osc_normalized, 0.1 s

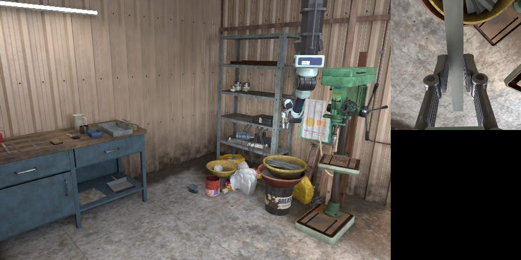R 491 64 237, 0 0 -100, 20 -98 0, 20. Base. Camera -2149 315 874, 94 21 -26, 22 -98 0

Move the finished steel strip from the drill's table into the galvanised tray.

[0.000, 0.000, 0.000, 0.000, 0.000, 0.000, 0.99, 0.023, 0.069, 0.011]
